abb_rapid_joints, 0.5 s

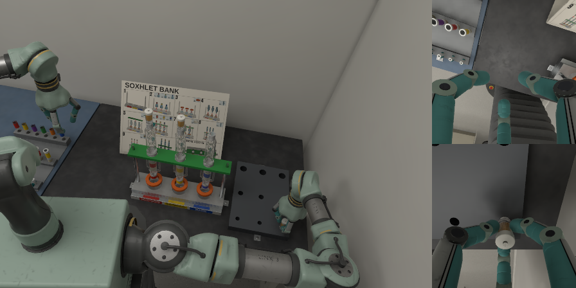R joints 115 103 -125 103 -127 97 -77, 276 -599 61, 0 0 -100, -64 -76 0, 18, tips 0 -15 147, 15 9 147, -16 9 146. L joints 112 34 -100 98 -107 109 -22, 497 158 269, 0 0 -100, 64 -77 0, 44, tips 0 30 147, 26 -15 147, -26 -15 147. Torso joints 342. Base. Camera -226 -254 1008, 67 -9 -74, -2 -99 10
T_ROB_R: MoveAbsJ [115.0,102.6,-124.8,102.6,-126.8,96.8,-77.1], vmax, fine, tool0;
T_ROB_R: g_MoveTo 18.1;
T_ROB_R: Set_thumb [0.0,-15.4,146.9];
T_ROB_R: Set_index [15.2,8.5,147.2];
T_ROB_R: Set_middle [-15.8,9.2,146.4];
T_ROB_L: MoveAbsJ [111.5,33.8,-99.8,98.1,-107.1,108.8,-22.3], vmax, fine, tool0;
T_ROB_L: g_MoveTo 43.7;
T_ROB_L: Set_thumb [0.0,29.9,146.6];
T_ROB_L: Set_index [26.1,-14.7,146.6];
T_ROB_L: Set_middle [-25.7,-14.7,146.6];
Set_torso [341.7];
Set_base [0.0,0.0,0.0];

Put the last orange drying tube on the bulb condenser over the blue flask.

T_ROB_R: MoveAbsJ [111.8,102.1,-108.8,106.6,-131.3,114.4,-82.6], vmax, fine, tool0;
T_ROB_R: g_MoveTo 3.3;
T_ROB_R: Set_thumb [0.0,-9.8,144.6];
T_ROB_R: Set_index [8.3,4.1,144.1];
T_ROB_R: Set_middle [-10.1,6.1,143.6];
T_ROB_L: g_MoveTo 44.3;
T_ROB_L: Set_thumb [0.0,30.0,146.6];
T_ROB_L: Set_index [25.9,-14.8,146.7];
T_ROB_L: Set_middle [-25.9,-15.0,146.8];
Set_base [-0.1,0.1,0.0];
